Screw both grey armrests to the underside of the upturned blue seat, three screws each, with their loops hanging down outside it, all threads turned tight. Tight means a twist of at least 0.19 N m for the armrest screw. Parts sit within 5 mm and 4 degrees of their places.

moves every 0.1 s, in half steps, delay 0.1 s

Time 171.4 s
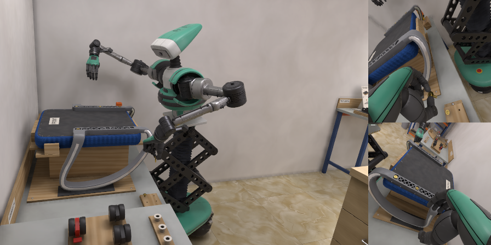C517 R365579707500600500519500402056t515512624i521582625m504582625r487583621l472584610e425565763 L482635543499600500556500417003t518468606i518442608m507457571r490459562l478461557e563556551

L453400527500496500500e494506494
L448404528501496498500e484512484
L443414528501496498500
L431438533500496500500
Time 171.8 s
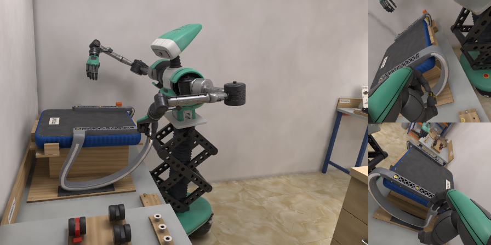C517 R365579707500600500519500402056t515512624i521582625m504582625r487583621l472584610e425565763 L472614548499600499558500419003t518468606i518442608m507457571r490459562l478461557e562556551

L416460536500494500500
L403482538502494501500
L396496538502494501500
L393502539499494502500
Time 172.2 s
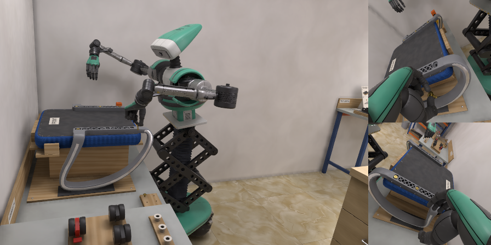C517 R365579707500600500519500402056t515512624i521582625m504582625r487583621l472584610e425565763 L456605555500600500561500421003t518468606i518442608m507457571r490459562l478461557e550559542

L391502540499494502500
L395504540499494502500
L402506539499494502500
L421512538499494502500
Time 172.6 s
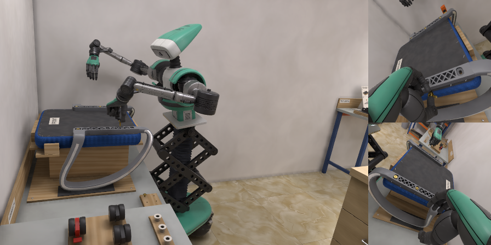C517 R365579707500600500519500402056t515512624i521582625m504582625r487583621l472584610e425565763 L434606563500600500564500423003t518468606i518442608m507457571r490459562l478461557e529565534

L443516537
L468520533e466506499
L484518525
L494512515
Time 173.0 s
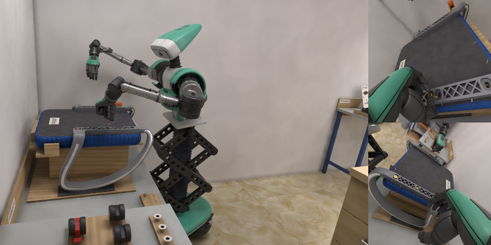C517 R365579707500600500519500402056t515512624i521582625m504582625r487583621l472584610e425564763 L420609571500600500566500425003t518468606i518442608m507457571r490459562l478461557e514568532

L498508508
hold
hold
hold
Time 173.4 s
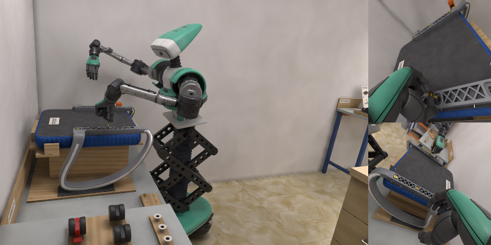C517 R365579707500600500519500402056t515512624i521582625m504582625r487583621l472584610e425565763 L420610573500600500566500425003t518468606i518442608m507457571r490459562l478461557e514569532

L500502500501500503500
L500506500500500504500
L501512498498500503500
L501514498497500505500
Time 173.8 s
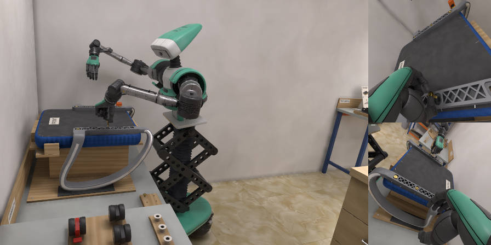C517 R365579707500600500519500402056t515512624i521582625m504582625r487583621l472584610e425564763 L420611573498600500566501425003t518468606i518442608m507457571r490459562l478461557e515569532

L501514498
L501510498
hold
hold
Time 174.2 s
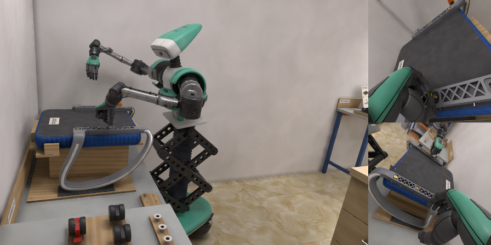C517 R365579707500600500519500402056t515512624i521582625m504582625r487583621l472584610e425564763 L420614572496600499566502425003t518468606i518442608m507457571r490459562l478461557e516569533

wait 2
L500500500
L500504500
L500506500501500503500
L500510500
L500512500
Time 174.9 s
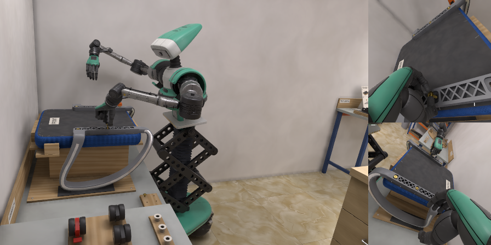C517 R365579707500600500519500402056t515512624i521582625m504582625r487583621l472584610e425564763 L420615572495600499566502425003t518468606i518442608m507457571r490459562l478461557e516570533

L500516500
L500514500
L500512500
L500508500
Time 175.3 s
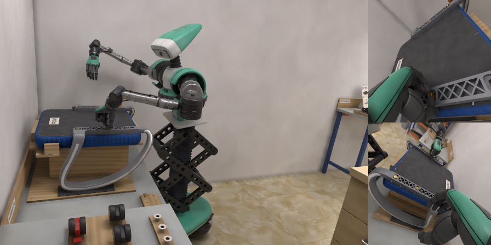C517 R365579707500600500519500402056t515512624i521582625m504582625r487583621l472584610e425565763 L419618572495600499566502425003t518468606i518442608m507457571r490459562l478461557e516570533

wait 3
L502500501
hold
L503500499
hold
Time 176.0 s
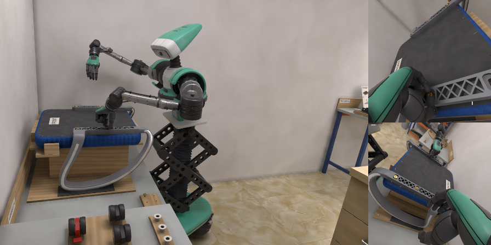C517 R365579707500600500519500402056t515512624i521582625m504582625r487583621l472584610e425564763 L420619572495600499566503425003t518468606i518442608m507457571r490459562l478461557e516570533

Li500501500
Lt500501500i500499500
Lt500502500i500498500
Lt500503501i500497500
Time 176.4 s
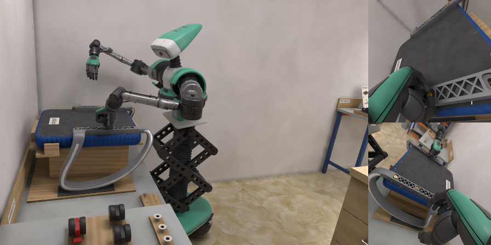C517 R365579707500600500519500402056t515512624i521582625m504582625r487583621l472584610e425564763 L420619572495600499566503425004t518469606i518441608m507457571r490459562l478461557e517570533

Lt500505501i499494500m500500501r500500501l500500501
Lt500504500i499493500m500500502r500500502
Lt500502500m500500503l501500502
Lr500500502
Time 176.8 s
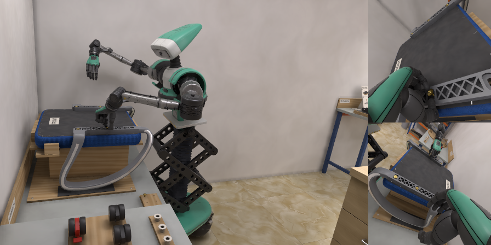C517 R365579707500600500519500402056t515512624i521582625m504582625r487583621l472584610e425564763 L420619572495600499566502425013t517473606i517434608m507457573r490459564l478461558e517570533

hold
Lr500501501l500500501
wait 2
L504498500
L507496499
L508496498
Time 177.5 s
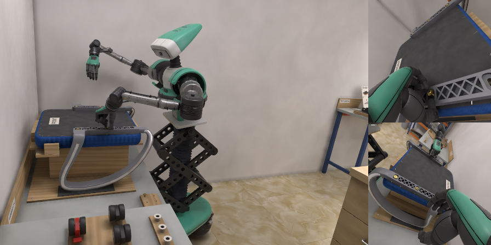C517 R365579707500600500519500402056t515512624i521582625m504582625r487583621l472584610e425565763 L420619572495600499566503425013t518473607i517433608m507457574r490460566l478461560e517570533

L507496495
L508498493
L507500492
L506500494
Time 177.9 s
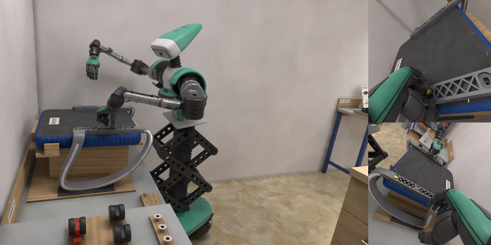C517 R365579707500600500519500402056t515512624i521582625m504582625r487583621l472584610e425564763 L422618571495600499566502425013t518473607i517433608m507457574r490460566l478461560e519570533

L506500494
L506500494
L504500493
L504500493
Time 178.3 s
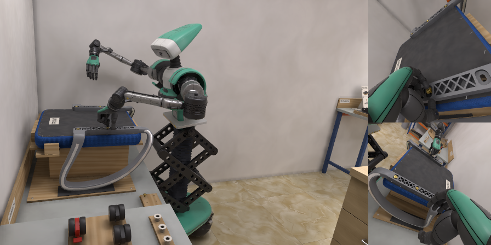C517 R365579707500600500519500402056t515512624i521582625m504582625r487583621l472584610e425564763 L423618570495600499566503425013t518473607i517434608m507457574r490460566l478461560e520569533

L504500493
L504500493
L504498493
L504498493
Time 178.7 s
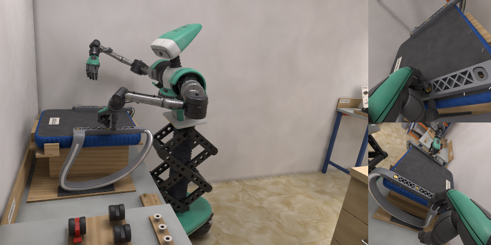C517 R365579707500600500519500402056t515512624i521582625m504582625r487583621l472584610e425565763 L424618568495600499566502425013t518473607i517433608m507457574r490460566l478461560e521569533

L503500495
L503500495
hold
hold
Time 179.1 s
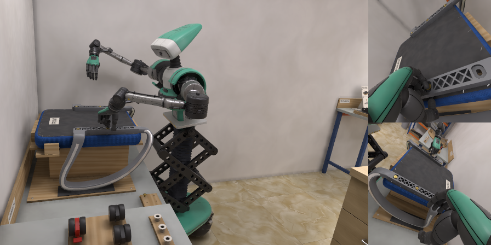C517 R365579707500600500519500402056t515512624i521582625m504582625r487583621l472584610e425564763 L424618567495600499566502425013t518473607i517433608m507457574r490460566l478461560e522569533

hold
L502490501
L503478499
L509462496
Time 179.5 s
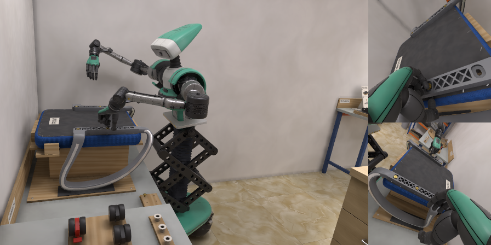C517 R365579707500600500519500402056t515512624i521582625m504582625r487583621l472584610e425565763 L424617567495600499566503425013t518473607i517433608m507457574r490460566l478461560e522569533

L517454491501502498500
L539456480
L560468467500504496500
L582480456500506496500
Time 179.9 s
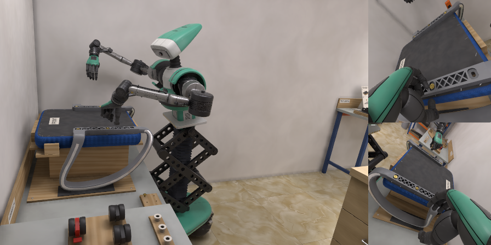C517 R365579707500600500519500402056t515512624i521582625m504582625r487583621l472584610e425564763 L430609564495600499565502424013t518473607i517433608m507457574r490460566l478461560e526566533

L595492448500508496500
L601498446502508497500e590474532
L598504447502508497500
L587522450502506497500
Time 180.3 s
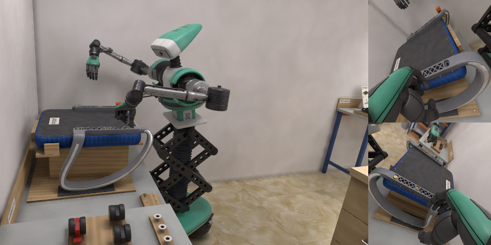C517 R365579707500600500519500402056t515512624i521582625m504582625r487583621l472584610e425565763 L449607554497600499561501421013t518473607i517433608m507457574r490460566l478461560e543560538

L575544452500504496500
L560568458
L549586461501502498500
L543598464
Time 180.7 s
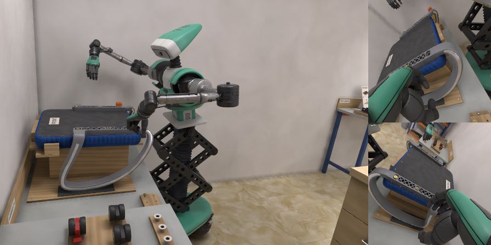C517 R365579707500600500519500402056t515512624i521582625m504582625r487583621l472584610e425565763 L464617545499600500559500419013t518473607i517433608m507457574r490460566l478461560e554557545

L540600465
L535602469
L529604473500500500500
L518608480
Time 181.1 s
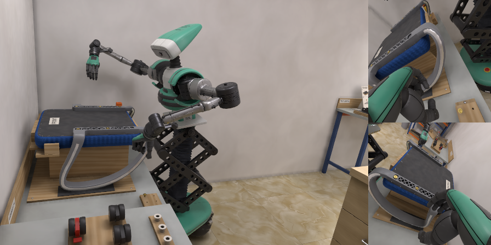C517 R365579707500600500519500402056t515512624i521582625m504582625r487583621l472584610e425565763 L472638538500600500559500419013t517473607i517433608m507457574r490460566l478461560e555557545

L509610484
L504608489
L503600490
L502584497
